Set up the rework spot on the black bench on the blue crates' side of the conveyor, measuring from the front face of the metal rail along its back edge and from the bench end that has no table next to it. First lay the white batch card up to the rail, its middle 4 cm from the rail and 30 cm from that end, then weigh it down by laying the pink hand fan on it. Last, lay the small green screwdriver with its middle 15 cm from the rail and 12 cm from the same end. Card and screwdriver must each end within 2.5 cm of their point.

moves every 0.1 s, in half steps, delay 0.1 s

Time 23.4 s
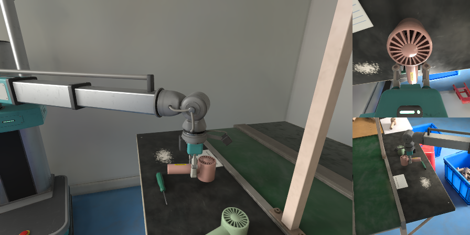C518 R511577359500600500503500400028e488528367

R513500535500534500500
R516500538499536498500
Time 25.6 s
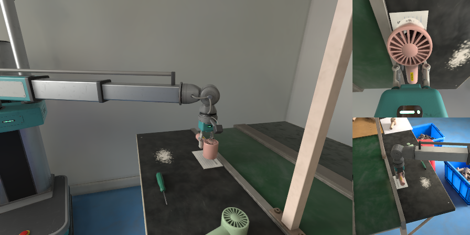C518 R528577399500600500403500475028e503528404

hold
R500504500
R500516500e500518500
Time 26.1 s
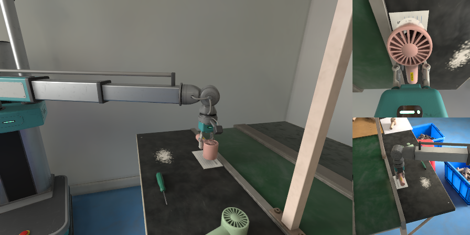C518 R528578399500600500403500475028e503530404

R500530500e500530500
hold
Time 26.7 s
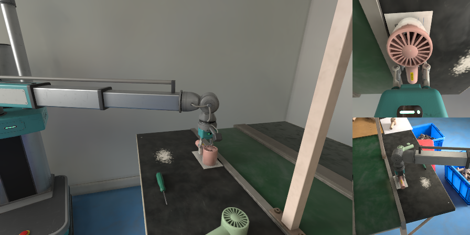C518 R528584399500600500403500475028e503535404

R500500500500500500520
R500500500
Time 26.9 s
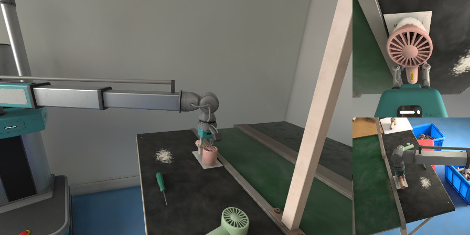C518 R528584399500600500403500476028e503535404

hold
hold
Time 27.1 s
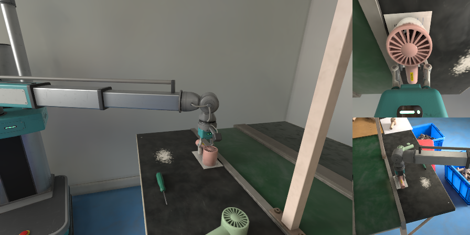C518 R528584399500600500403500476035e503535404

hold
hold
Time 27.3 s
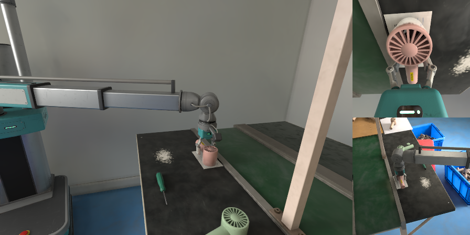C518 R528584398500600500403500476048e503535404

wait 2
R500498500
R500488500e500488500
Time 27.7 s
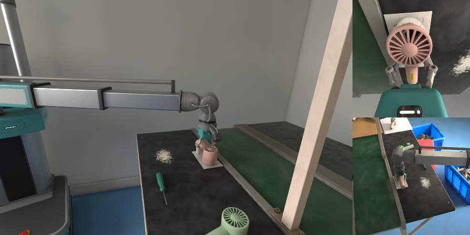C518 R528584399500600500403500476048e503535404

R500472500e500472500
R500456500e500460500
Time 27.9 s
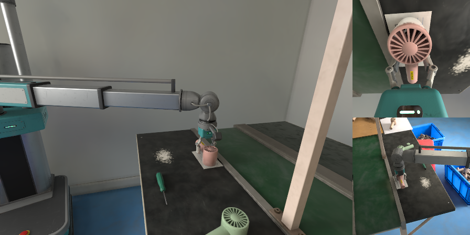C518 R528583398500600500403500476048e503535404

R500448500e498454501
R500450500e498454501
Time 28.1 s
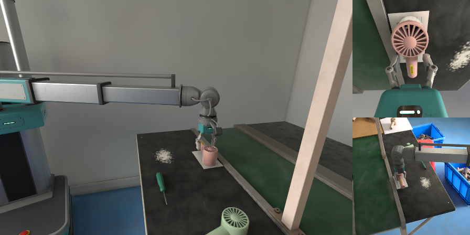C518 R528578398500600500403500476048e503530404

R500460500e498460501
R500478500e498478501
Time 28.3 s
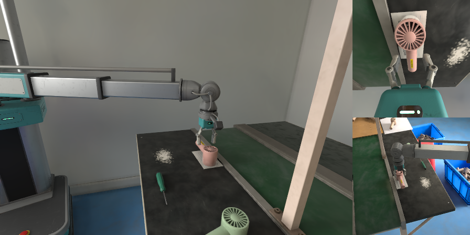C518 R528573398500600500403500476048e503525404

hold
hold
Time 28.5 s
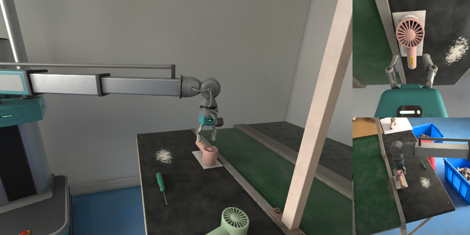C518 R528571398500600500403500476048e503522404

hold
hold
R480500483500500500496
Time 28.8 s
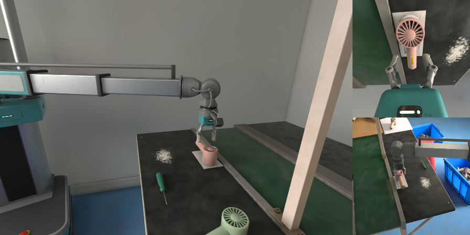C518 R528571398500600500403500476048e503523404

R460500462
R441498444
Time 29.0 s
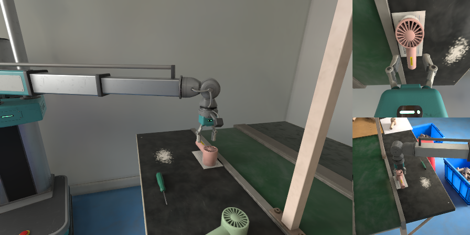C518 R527571397500600500403500476048e502523403

R432500434500498500500
R425500428
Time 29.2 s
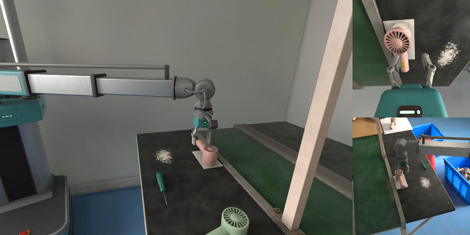C518 R522571393500600500403500475044e496523397

R426500426
R427500427
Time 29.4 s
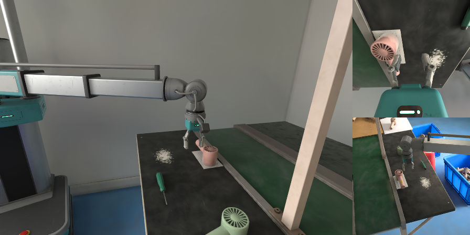C518 R512571384500600500403500475044e488523391

R427500427
R425500428
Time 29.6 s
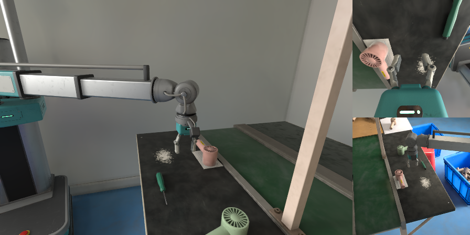C518 R504571376500600500403500475044e480523384

R428500432500498500500
R441500444
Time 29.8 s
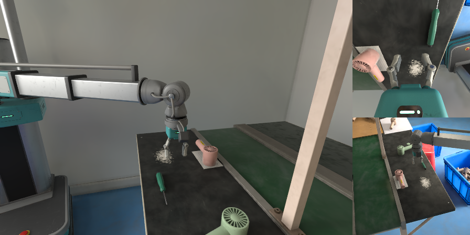C518 R498571370500600500403500475044e473523377

R458500459
R479500478
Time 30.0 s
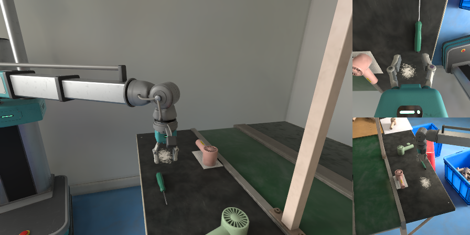C518 R491571363500600500403500474044e466523371

hold
hold
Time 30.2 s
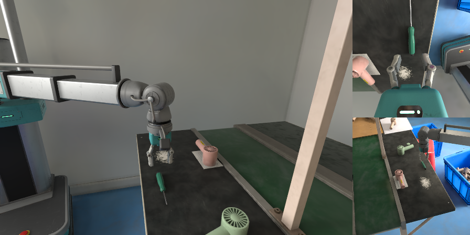C518 R487571359500600500404500474044e464523369

hold
hold
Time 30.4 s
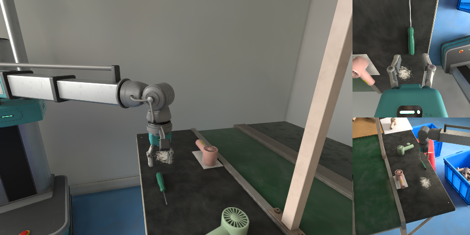C518 R487571359500600500404500474044e464523369

R500510500e498510501
R500526500e498526501
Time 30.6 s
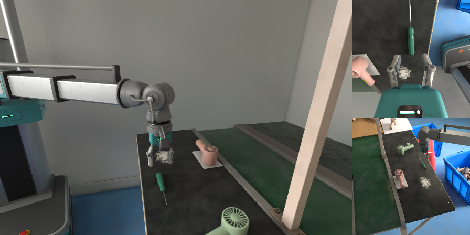C518 R487571359500600500404500474044e464523369

R500544500e498540501
R500552500e498544501
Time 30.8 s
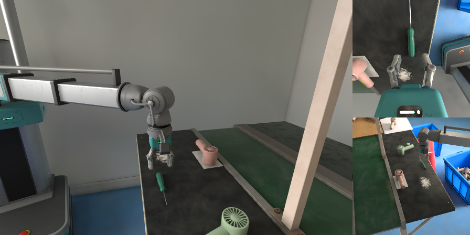C518 R487574359500600500404500474044e464525369

R500556500e498546501
R500554500e498544501
